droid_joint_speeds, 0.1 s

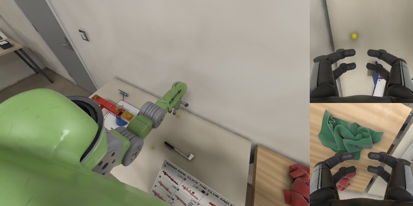R joints 72 -3 86 15 139 121 -42, 227 -645 195, 0 0 -100, -31 95 0, 28, tips 18 -22 130, 18 22 130, -18 22 130, -18 -22 130. L joints -3 24 45 12 30 -98 35, 614 164 83, -1 0 -100, -100 -2 1, 24, tips 19 20 131, 18 -20 130, -18 -20 130, -18 20 130. Torso joints 810. Base. Camera 98 36 849, 52 31 -79, 51 -86 0

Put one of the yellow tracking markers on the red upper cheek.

[0.01, -0.02, 0.02, 0.01, 0.00, 0.01, -0.01, 0.77, 0.000, 0.000, 0.000, 0.000, 0.000, 0.000, 0.000, 0.000, 0.000, 0.000, 0.000, 0.000, -0.07, 0.50, -0.70, -0.07, -0.14, 0.37, 0.03, 0.81, 0.000, 0.000, 0.000, 0.000, 0.000, 0.000, 0.000, 0.000, 0.000, 0.000, 0.000, 0.000, 0.000, 0.000, 0.000, 0.00]
